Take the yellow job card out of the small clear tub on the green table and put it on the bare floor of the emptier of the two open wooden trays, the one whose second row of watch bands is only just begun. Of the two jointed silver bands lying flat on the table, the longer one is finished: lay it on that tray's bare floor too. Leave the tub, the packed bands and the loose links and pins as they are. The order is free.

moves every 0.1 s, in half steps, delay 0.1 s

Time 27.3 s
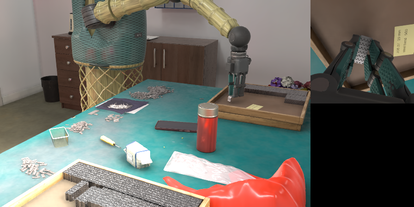C519 R584603590500600499540499408020e524499686

R519528511
R514522507
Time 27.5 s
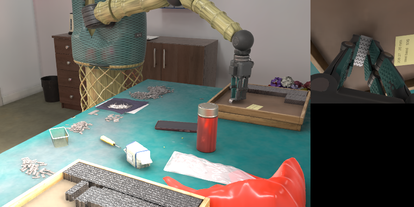C519 R587606592499600500540500408020e525504686

R512514504
R508510505500500500510
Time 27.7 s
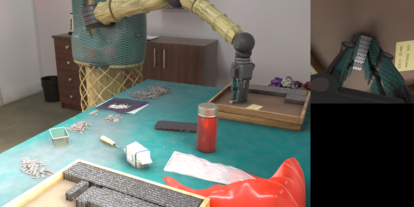C519 R588608592500600500540500408020e526506686

R504506502
hold
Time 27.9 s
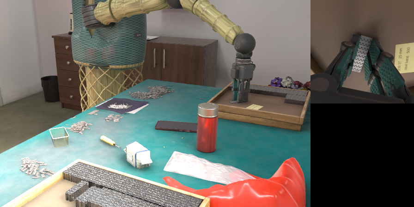C519 R589609593500600500540500408025e526507686

hold
hold
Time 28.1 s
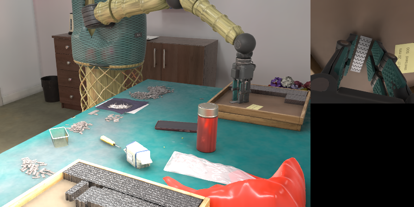C519 R589609593500600500540500408030e526507685

hold
R499482503499500498500
R498464504e494464506
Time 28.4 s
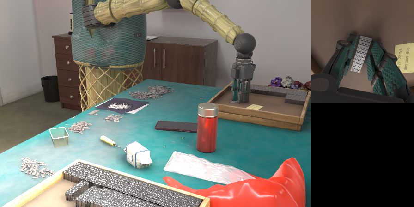C519 R589609593500600500540500408030e526507685

R498466501e488466496
Re486478485
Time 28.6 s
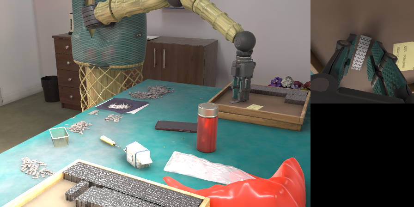C519 R589605593500600500540500408030e525504686

Re486486483
R495486503497500495520
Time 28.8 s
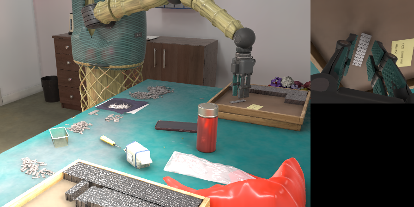C519 R589604593500600499540499408030e524501685

R481448515487500484500e487408539
R470418527480500477500e479370563
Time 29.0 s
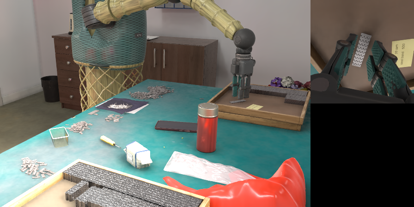C519 R588603593502600499540498408030e523498685

R465410530479500475500
R467424526481500479500e459382550
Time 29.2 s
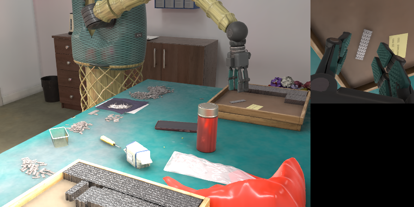C519 R584592597513599489539485409050e519477695

R478448517487500484500e455410522
R486468511492500491500e467446507
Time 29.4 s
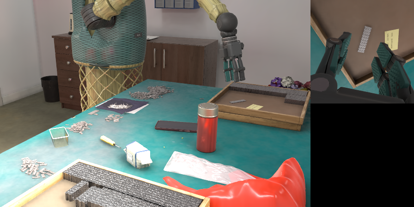C519 R582586599519597484538477410050e516471698

R494488506497500495500e486478504
R500496500e498496501
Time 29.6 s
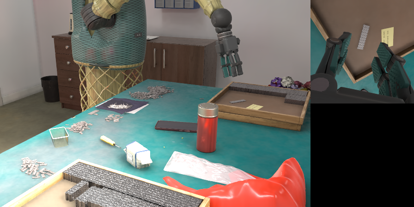C519 R580582600523595480537473411050e512464699

Re502502499
hold
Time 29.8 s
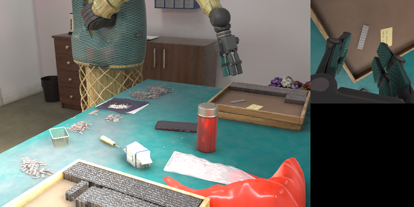C519 R580582600524595480537472411050e512463699

hold
hold
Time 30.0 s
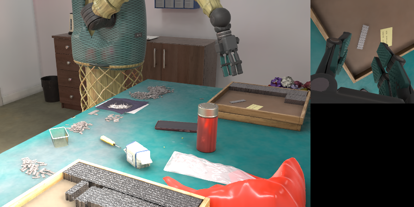C519 R580582600524595480537472411050e512464699

hold
hold
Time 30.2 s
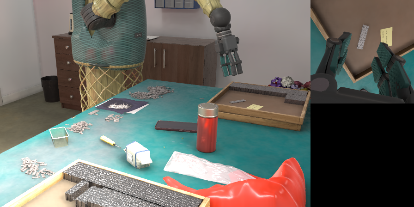C519 R580582600524595480537472411050e512464699

R500500500
hold
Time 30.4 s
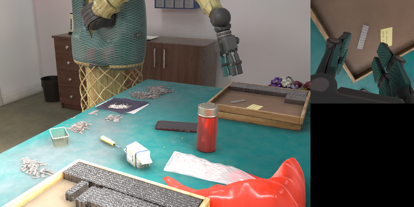C519 R580582600524595480537472411050e512464699

hold
hold
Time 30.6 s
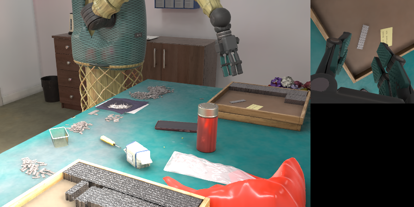C519 R580582600524595480537472411050e512464699

done
